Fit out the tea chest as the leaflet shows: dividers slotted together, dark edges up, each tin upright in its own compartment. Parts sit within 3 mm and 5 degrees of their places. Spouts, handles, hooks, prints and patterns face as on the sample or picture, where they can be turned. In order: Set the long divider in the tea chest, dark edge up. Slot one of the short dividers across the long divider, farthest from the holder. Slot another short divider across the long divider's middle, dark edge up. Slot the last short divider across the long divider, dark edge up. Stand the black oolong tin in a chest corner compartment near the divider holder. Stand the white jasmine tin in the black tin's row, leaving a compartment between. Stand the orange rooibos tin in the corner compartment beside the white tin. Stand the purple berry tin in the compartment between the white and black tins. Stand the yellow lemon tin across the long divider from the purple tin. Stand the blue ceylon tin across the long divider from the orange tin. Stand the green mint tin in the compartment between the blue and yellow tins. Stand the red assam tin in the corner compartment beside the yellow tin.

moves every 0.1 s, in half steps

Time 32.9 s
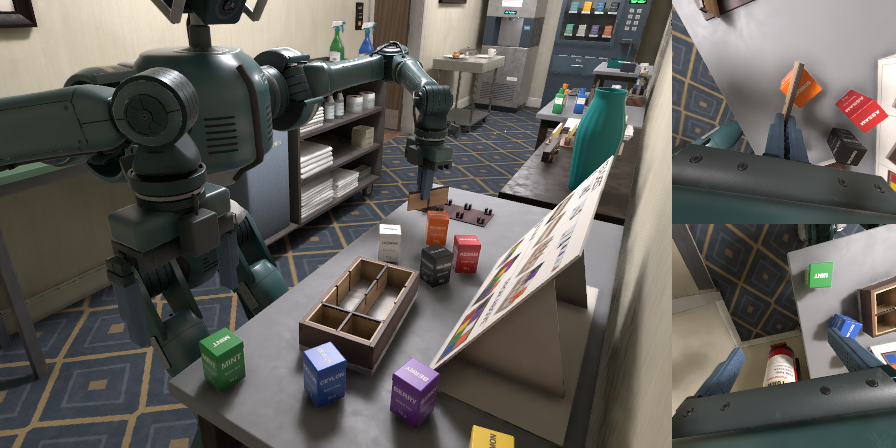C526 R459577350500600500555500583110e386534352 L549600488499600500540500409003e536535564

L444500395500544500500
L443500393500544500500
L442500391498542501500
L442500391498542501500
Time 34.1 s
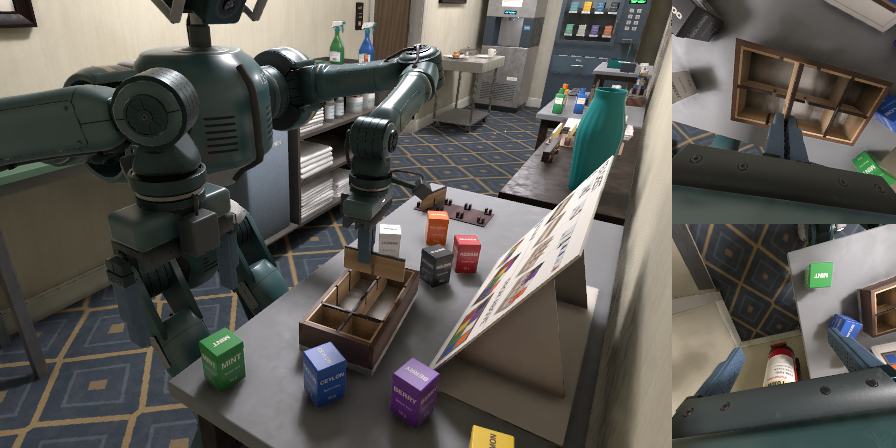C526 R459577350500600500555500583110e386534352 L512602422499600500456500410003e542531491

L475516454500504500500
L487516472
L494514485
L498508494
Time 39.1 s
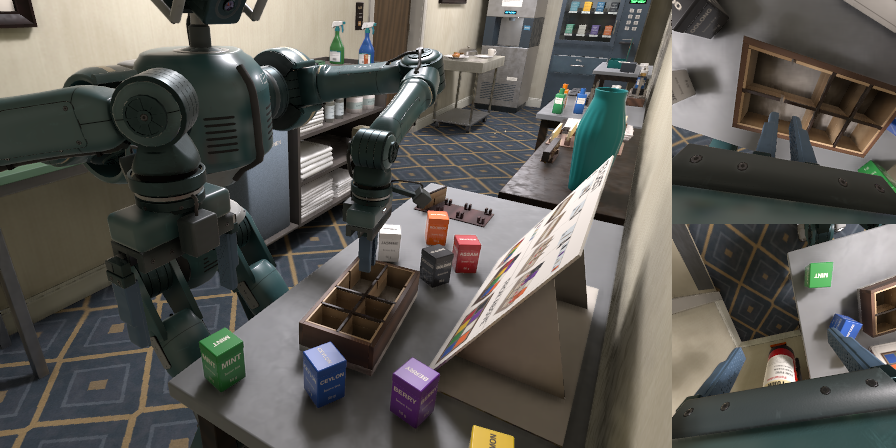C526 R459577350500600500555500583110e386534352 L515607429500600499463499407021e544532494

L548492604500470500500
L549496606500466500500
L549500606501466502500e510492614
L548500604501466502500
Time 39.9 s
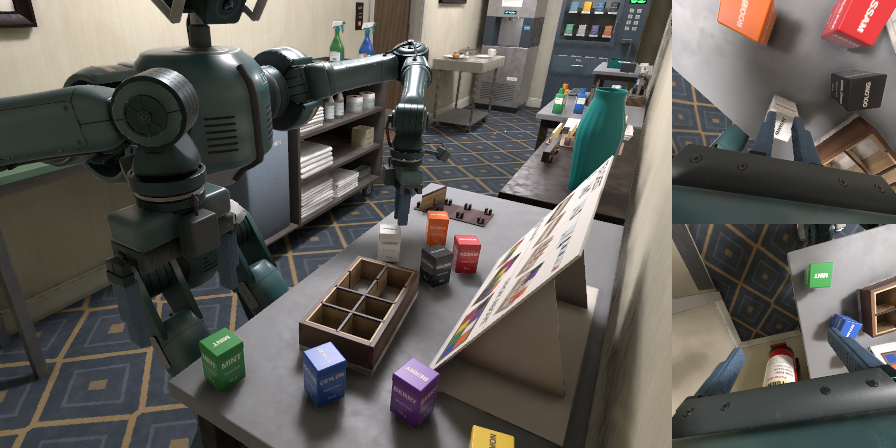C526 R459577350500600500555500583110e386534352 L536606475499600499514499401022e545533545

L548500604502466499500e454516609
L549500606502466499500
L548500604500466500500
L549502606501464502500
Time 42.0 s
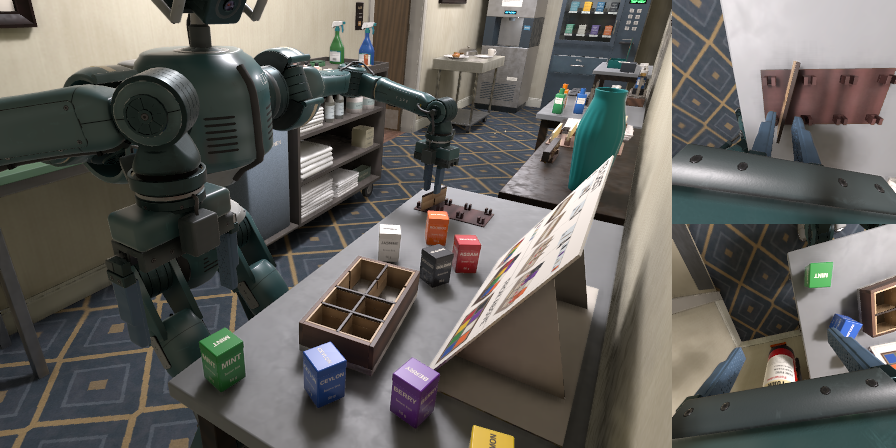C526 R459577350500600500555500583110e386534352 L566617540500600500568500427022e510551589

L500534500
L500524500502498499478
L500512500
L500504500500500500500
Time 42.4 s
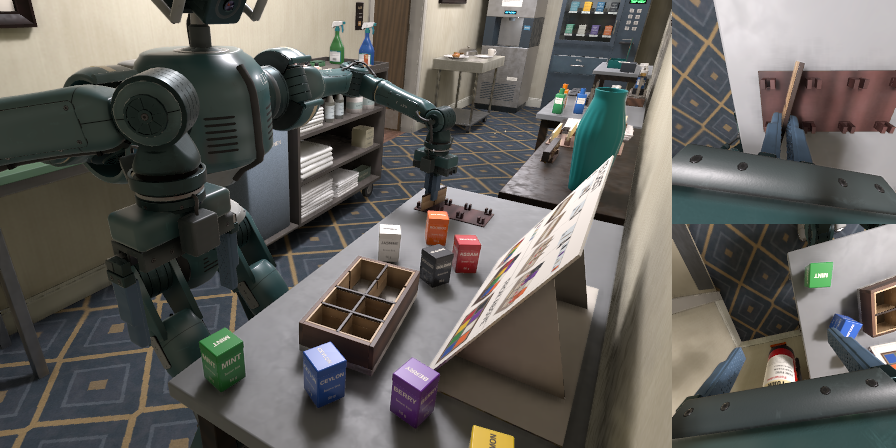C526 R459577350500600500555500583110e386534352 L566621540500600500569500427005e511550588

hold
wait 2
L500498500
L500484500
L500468497
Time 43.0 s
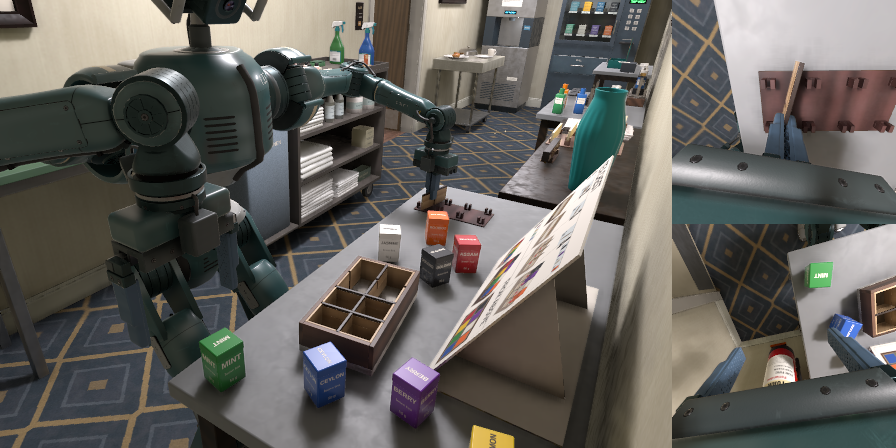C526 R459577350500600500555500583110e386534352 L566620540500600500568500427003e511550588

L499454496
L493444488500502500500
L480438460500510500500
L466438428500520500500
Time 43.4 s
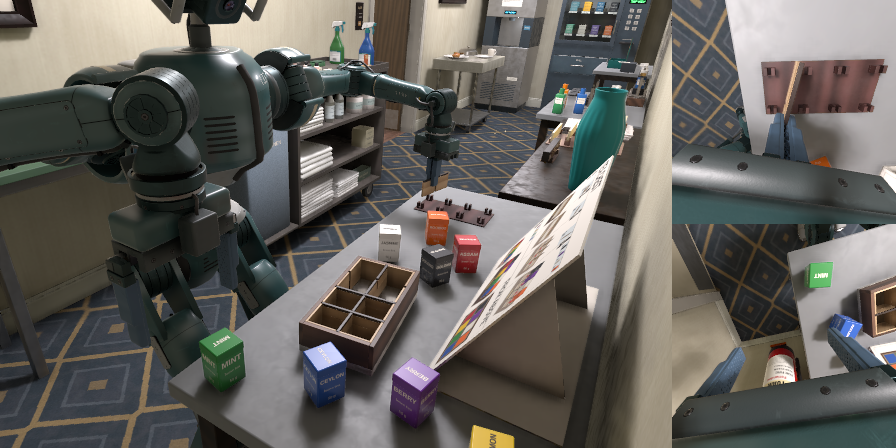C526 R459577351500600500555500583110e386534352 L564608536500600500566500425003e510550588

L458452404500530500500
L453470393500536500500
L450486390498538501500
Re500502500 L449494388498540501500e565460444
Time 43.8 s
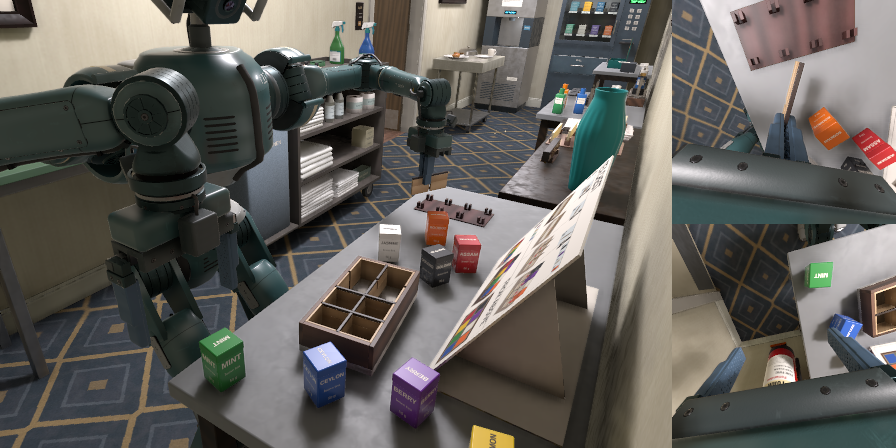C526 R459577350500600500555500583110e386534352 L554601514501600500545500411003e521544581

L448498387498540501500e571454427
L451498387500540500500e571454417
L449502388500540500500e568460404
L450500385497540500500e561462395
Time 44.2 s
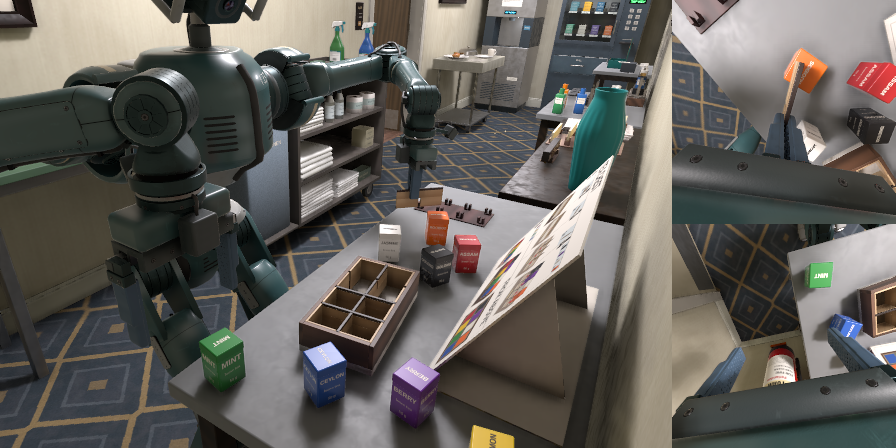C526 R459577350500600500555500583110e386534352 L543600489500600501516501401003e536535563

L448500387498538501500e554468388
L449500388498538501500e544472378
L451500387498540501500e533478373
L451500387497540500500e522484372
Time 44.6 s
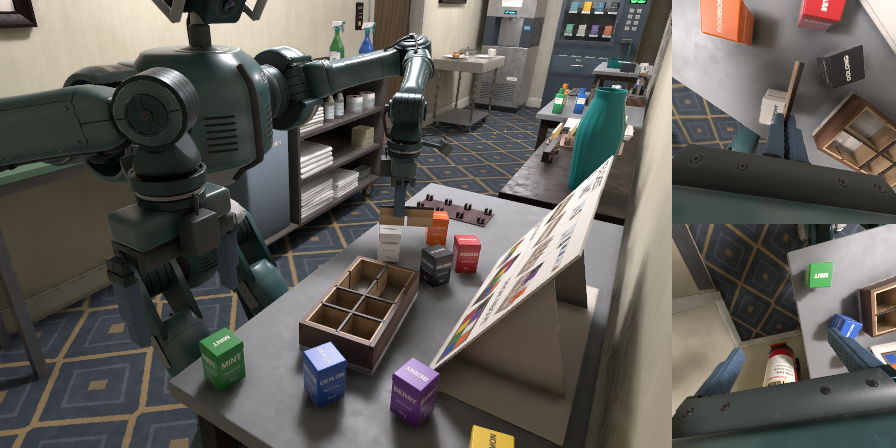C526 R459577350500600500555501583110e386534352 L532600465500600500487500401003e546528537

L450502385497540500500
L451502387498536501500
L454506395500530500500
L457510405499522498500
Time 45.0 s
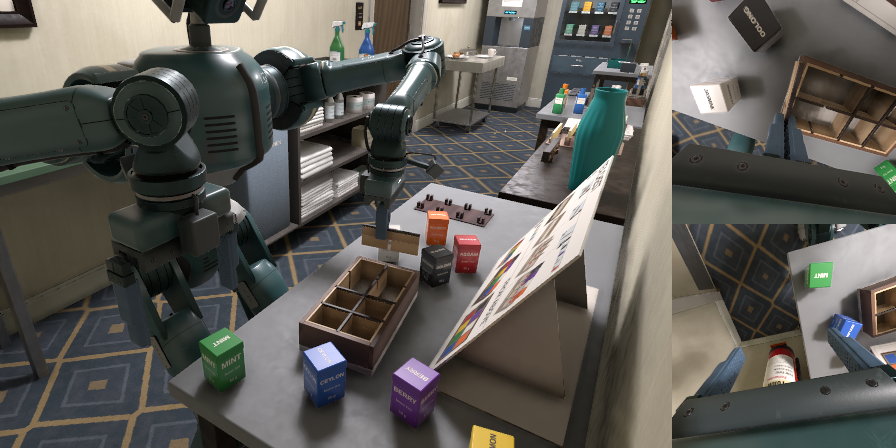C526 R459577350500600500555500583110e386534352 L521601441500600500461500408003e547528509

L468514427497512500500
L479514448
L490516470
L494516485500500500500
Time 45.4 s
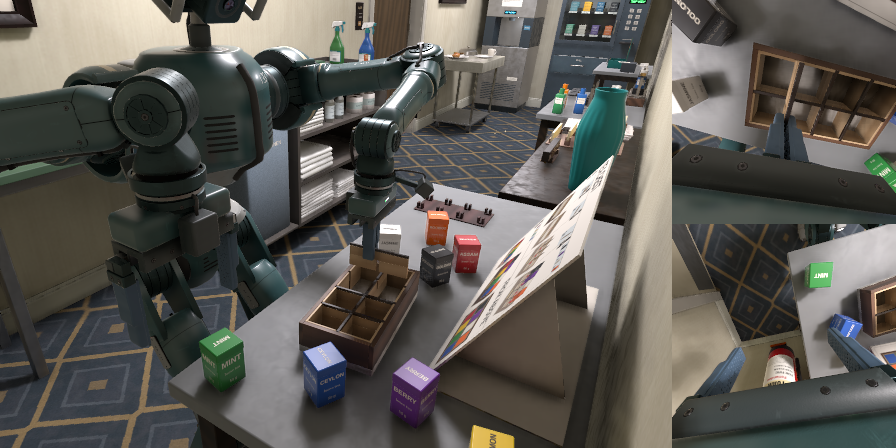C526 R459577350500600500555500583110e386534352 L515604429500600499456499410003e544530497

hold
L500502497
hold
hold
hold
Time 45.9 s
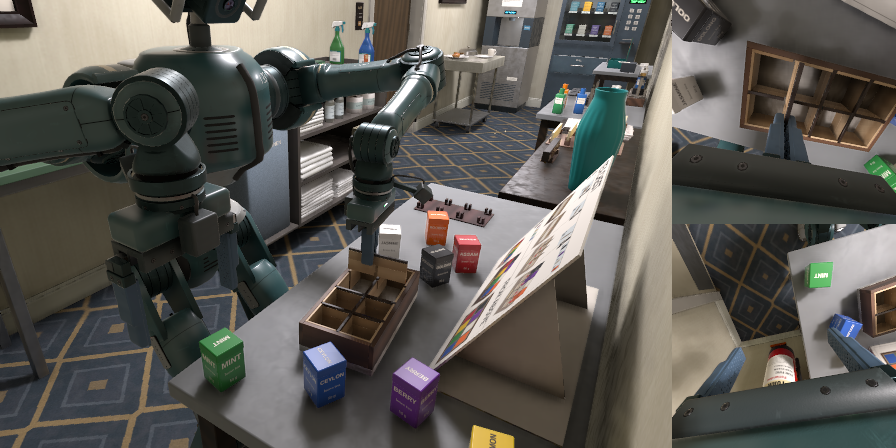C526 R459577350500600500555500583110e386534352 L515606428500600500456500410003e544531495

L501504502
L503510500
L502512499
L500510500
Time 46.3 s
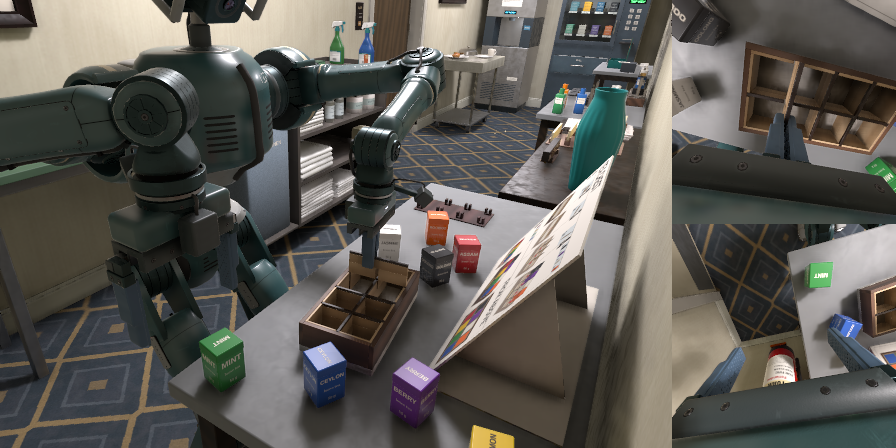C526 R459577350500600500555500583110e386534352 L515608428500600500456499410003e544532495

L498510501
L500510500e499498498
L500510500
L500510500
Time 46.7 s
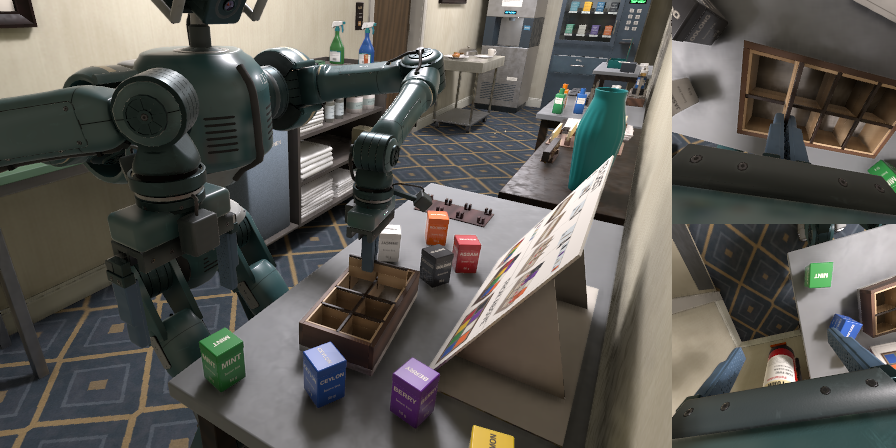C526 R459577350500600500555500583110e386534352 L515610428500600500456500410003e544532495

L500514500
L500514500
L500512500
L500512500
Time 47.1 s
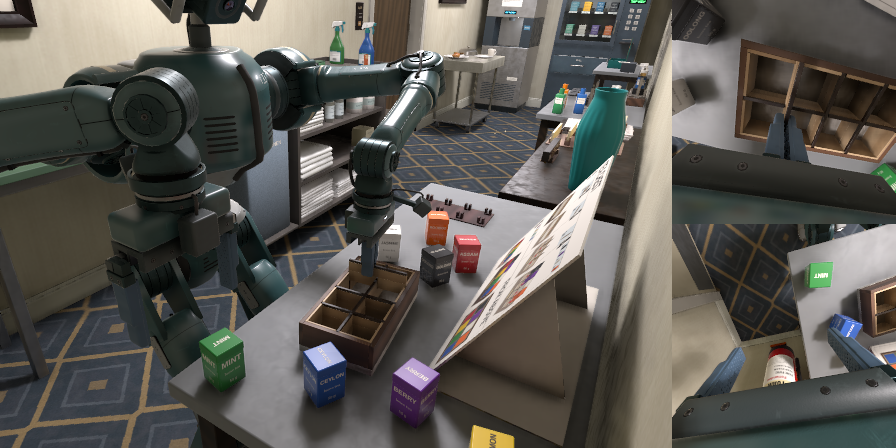C526 R459577350500600500555500583110e386534352 L515612428500600500456500410003e544534494

L500512500
L500514500
L500514500
L500512500
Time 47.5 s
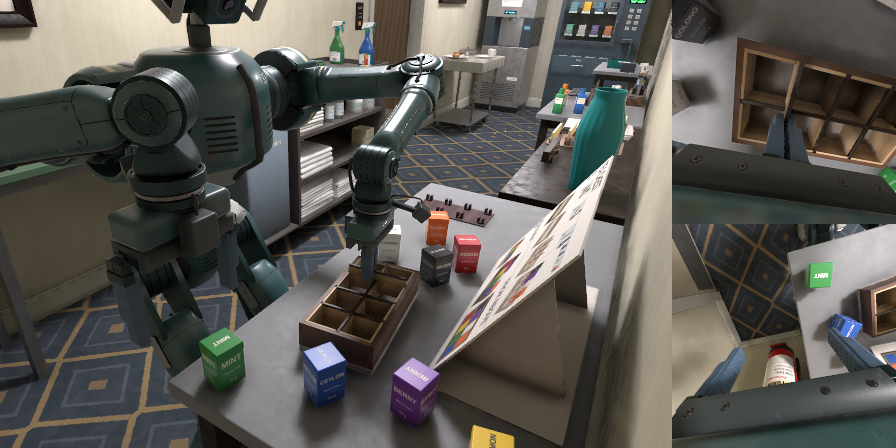C526 R459577350500600500555500583110e386534352 L515615428500600500456500410003e544535494

L500512500
L500512500
L500512500
L500512500
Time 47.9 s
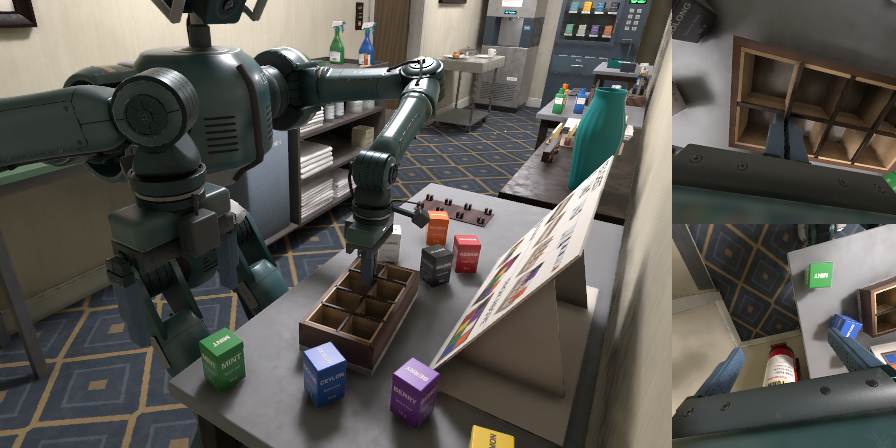C526 R459577350500600500555500583110e386534352 L515617428500600500456499410003e544536493

L500512500
L500512500
L500514500
L500514500
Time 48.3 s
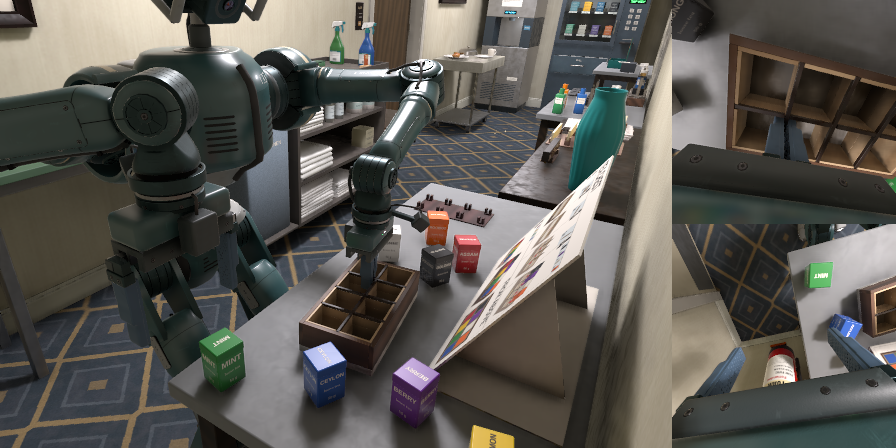C526 R459577351500600500555500583110e386534352 L515619428500600500456500410003e544538493

L500518500
L502500499
hold
hold
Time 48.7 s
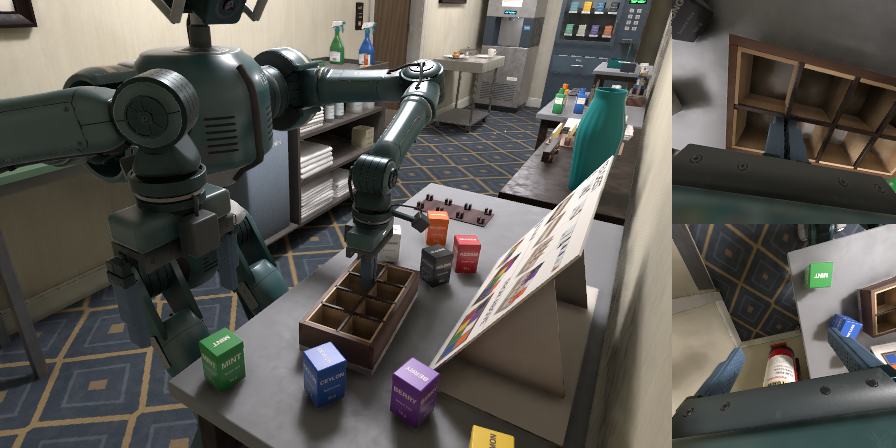C526 R459577350500600500555500583110e386534352 L515619428500600500456500410003e544538493

hold
hold
hold
L500500500500500500512
hold
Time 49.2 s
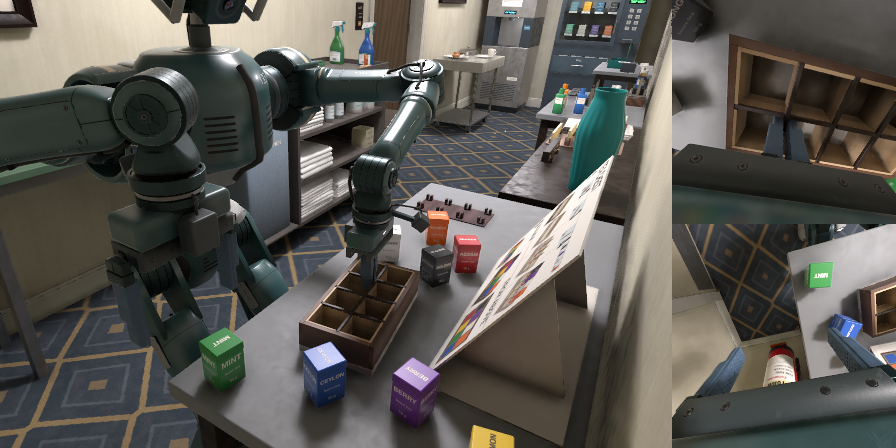C526 R459577350500600500555500583110e386534352 L515619428500600500456500410009e544538493

L500500500499500498500
hold
L500500500500500500500
L500488500
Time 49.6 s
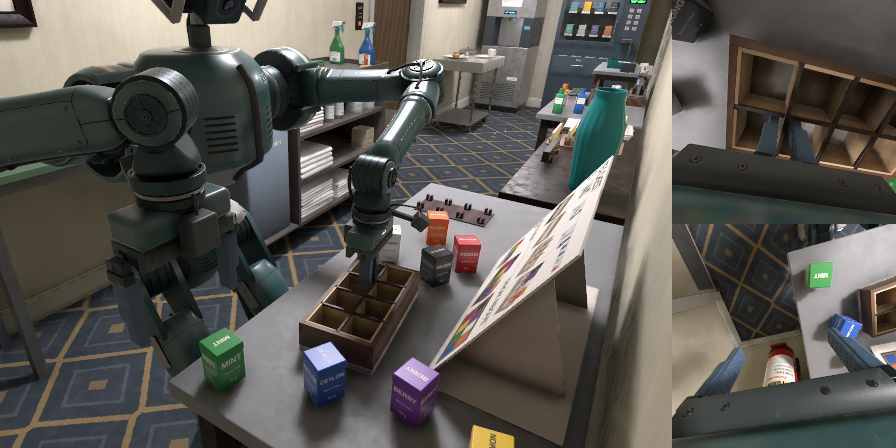C526 R459577350500600500555500583110e386534352 L515619428500600499456500410015e544538493

L500470500
L505456504500496500500
L514448509500490500500
L536454521500470500500
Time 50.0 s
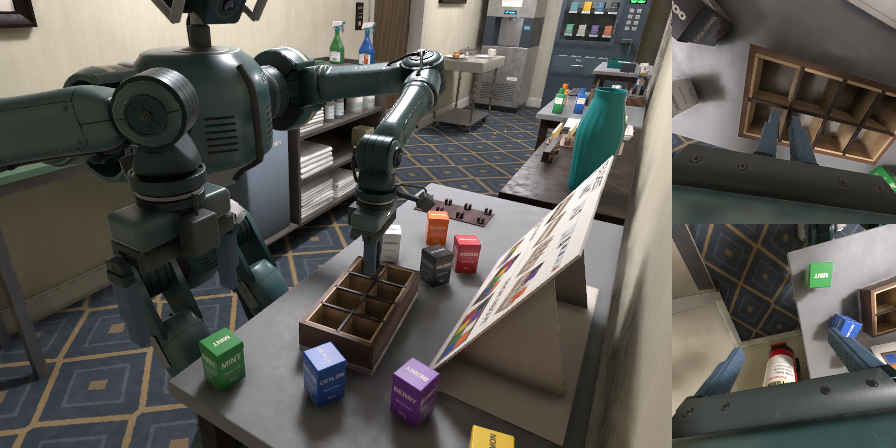C526 R459577350500600500555500583110e386534352 L517609430500600499461499408015e545533496

L559464533500448500540
L573474541500436500540
L575480544500434500540
L578486544500432500536
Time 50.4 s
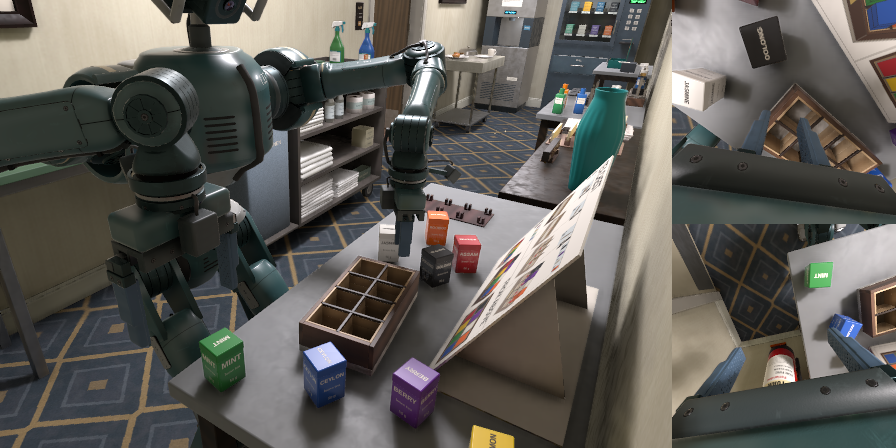C526 R459577350500600500555500583110e386534352 L533604438501600499508499400041e547530509

L577490543500434500500e504488552
L573494541500444500500
L565498537500458500500
L549504529500476500500
